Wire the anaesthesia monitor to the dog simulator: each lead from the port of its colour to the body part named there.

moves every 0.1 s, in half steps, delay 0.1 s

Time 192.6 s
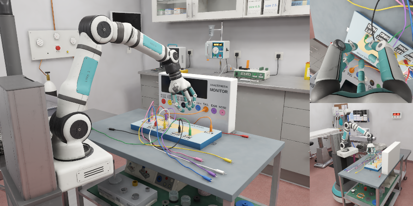C515 R543589566534594496452521586041t500472647i526492647m517523647r483523647l473491647e451497503

R611528489475434492500
R617530494473434492500
R619534498474436490500
R621538502475440489500
R621536505477446487500
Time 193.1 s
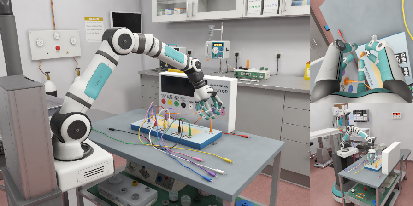C515 R572598565541591496418539542041t500472647i526492647m517523647r483523647l473491647e466506510

R620538509479452487500
R617538512481458486500
R606536516486468485500
R592532520492478485500
R574524522499488486500
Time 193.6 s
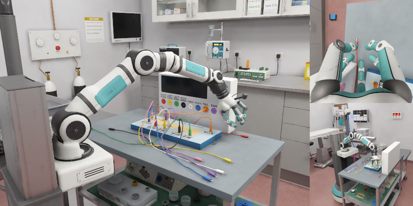C515 R606609569553585498415553499041t500472647i526492647m517523647r483523647l473491647e489531518

R555518522502494489500
R537510519505498491500
R522506517
R511500509503500497500
hold
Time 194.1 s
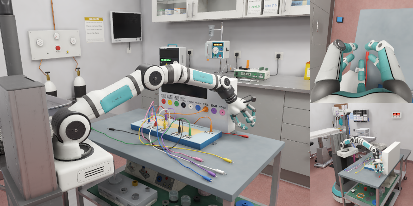C515 R616612574558581502419558498041t500472647i526492647m517523647r483523647l473491647e494543520

hold
hold
R503512500
R506528500
R507536498
